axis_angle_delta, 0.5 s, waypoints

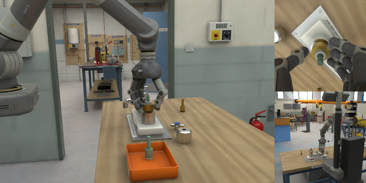R 599 -130 120, 0 0 -100, -62 78 0, 57, tips 0 -41 176, 30 31 178, 0 39 178, -30 31 178. Camera 304 -1018 349, 27 95 -19, 96 -28 -3

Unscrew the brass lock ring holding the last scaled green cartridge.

position: 0.0 0.0 0.1; rotation: 0.00 0.00 -1.00 60.5; gripper: 5.7; thumb: 0.0 0.0 0.0; index: 0.0 0.1 0.0; middle: 0.0 0.0 0.0; ring: 0.0 0.0 0.0
